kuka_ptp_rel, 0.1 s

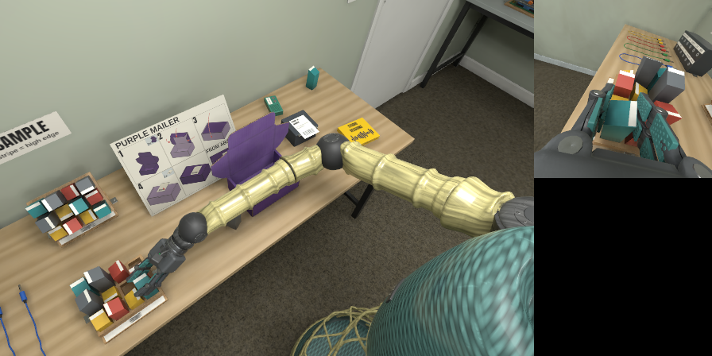R joints 67 12 91 88 75 26 -8, 719 362 112, 14 85 -52, 99 -16 0, 39. Torso joints 742. Base. Camera 303 332 1053, 35 -44 -83, -74 -67 4

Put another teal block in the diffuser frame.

PTP_REL {A1 -0.12, A2 -0.09, A3 -0.11, A4 -0.29, A5 0.24, A6 -0.15, A7 -0.35}
GRIP(29.5)
